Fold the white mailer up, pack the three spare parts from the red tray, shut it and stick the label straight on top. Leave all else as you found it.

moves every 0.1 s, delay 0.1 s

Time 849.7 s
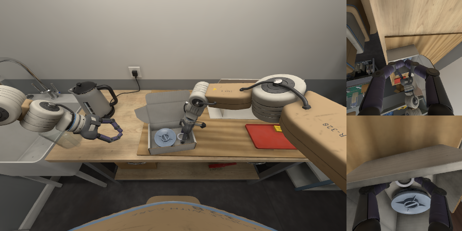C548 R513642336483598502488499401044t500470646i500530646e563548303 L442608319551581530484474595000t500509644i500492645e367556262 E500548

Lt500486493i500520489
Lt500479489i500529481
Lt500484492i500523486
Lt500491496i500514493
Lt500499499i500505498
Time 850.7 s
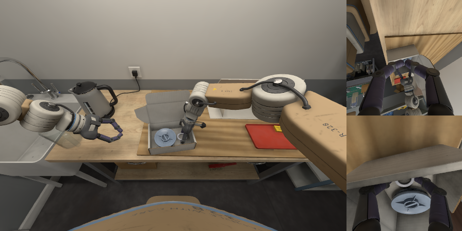C548 R513642336483598502488499401044t500470646i500530646e563548303 L442608319551581530484474595000t500508643i500494645e367556262 E500548

Lt500481489i500527482
Lt500488494i500519489
Lt500495498i500509496
Lt500502501i500500501
Lt500504501i500497501
Li500497501
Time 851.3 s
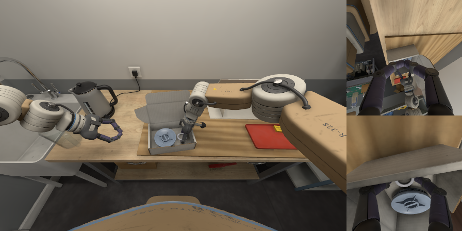C548 R513642336483598502488499401044t500470646i500530646e563548303 L442608319551581530484474595000t500508643i500494645e367556262 E500548

Lt500501500
Lt500491496i500512494
Lt500482492i500524486
Lt500481489i500527482
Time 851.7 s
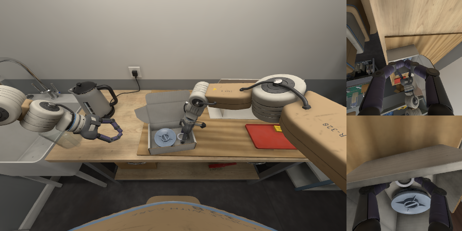C548 R513642336483598502488499401044t500470646i500530646e563548303 L442608319551581530484474595000t500507643i500495644e367556262 E500548

Lt500488494i500519489
Lt500495498i500510496
Lt500502501i500500501
Lt500504501i500497501
Li500498501
hold
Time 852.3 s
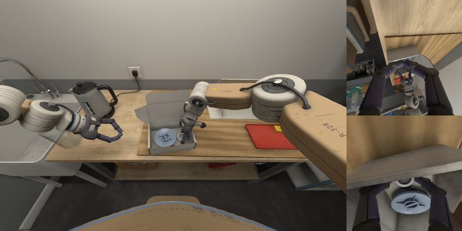C548 R513642336483598502488499401044t500470646i500530646e563548303 L442608319551581530484474595000t500509644i500493645e367556262 E500548

Lt500492496i500512494
Lt500483492i500524486
Lt500480490i500527482
Lt500488494i500518490
